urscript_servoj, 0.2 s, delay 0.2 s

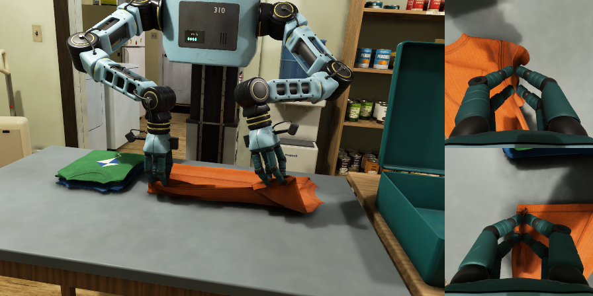R joints 61 24 -94 89 61 -73 -109, 432 -60 47, 4 1 -100, -100 1 -4, 0, tips 18 1 131, 19 15 130, -19 12 130, -19 -3 131. L joints 39 41 -61 102 -147 98 33, 464 250 99, 16 34 -93, 95 -31 4, 0, tips 18 2 130, 19 -14 130, -19 -14 131, -19 2 131. Torso joints 807. Base. Camera 1241 210 413, -95 -12 -30, -14 99 6
servoj([1.0565, 0.4255, -1.6472, 1.5522, 1.0560, -1.2695, -1.9089]) # right
rq_move(255) # right
set_thumb([0.018, 0.001, 0.131]) # right
set_index([0.019, 0.015, 0.130]) # right
set_middle([-0.019, 0.012, 0.130]) # right
set_ring([-0.019, -0.003, 0.131]) # right
servoj([0.6752, 0.7173, -1.0724, 1.7783, -2.5709, 1.7155, 0.5714]) # left
rq_move(255) # left
set_thumb([0.018, 0.002, 0.130]) # left
set_index([0.019, -0.014, 0.130]) # left
set_middle([-0.019, -0.014, 0.131]) # left
set_ring([-0.019, 0.002, 0.131]) # left
set_torso([0.807])
set_base([0.000, 0.000, 0.0000])

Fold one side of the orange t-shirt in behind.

servoj([1.0545, 0.4761, -1.6834, 1.7050, 0.9202, -1.2749, -1.7714]) # right
set_thumb([0.018, 0.028, 0.109]) # right
set_index([0.019, -0.025, 0.101]) # right
set_middle([-0.019, -0.029, 0.100]) # right
set_ring([-0.019, 0.035, 0.096]) # right
servoj([0.7131, 0.7934, -1.1958, 1.9596, -2.5657, 1.8173, 0.9388]) # left
rq_move(254) # left
set_thumb([0.019, -0.026, 0.110]) # left
set_index([0.019, 0.028, 0.100]) # left
set_middle([-0.019, 0.028, 0.100]) # left
set_ring([-0.019, -0.036, 0.095]) # left
set_base([0.000, 0.000, -0.0001])
